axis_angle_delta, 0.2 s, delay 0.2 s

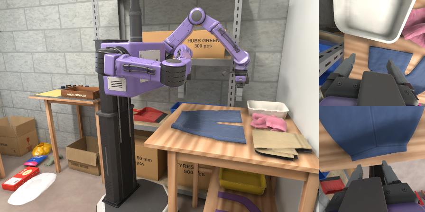R 264 94 135, 0 -1 -100, 20 -98 1, 59. L 510 329 97, 0 0 -100, 21 -98 0, 94. Base. Camera 701 -942 393, -47 84 -28, 88 48 -1

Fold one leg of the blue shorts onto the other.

right position: -2.0 8.0 -3.4; rotation: 0.96 -0.06 0.28 1.0; gripper: 5.6
left position: 0.0 0.0 0.0
base: 0.0 0.0 0.0
